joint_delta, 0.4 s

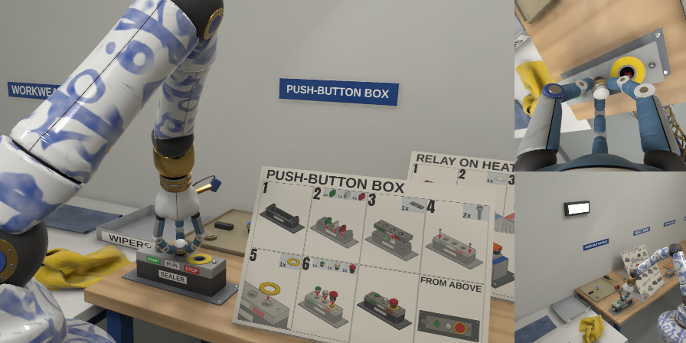R joints 43 38 53 116 126 -30 19, 543 22 92, 30 10 -95, -85 -42 -31, 24, tips 0 -20 146, 18 10 146, -18 9 146. Torso joints 581. Base. Camera -289 -388 468, 93 28 -23, 29 -96 3

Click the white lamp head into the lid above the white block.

R412596502316583229418485t500510496i486493494m513493494 B500500500
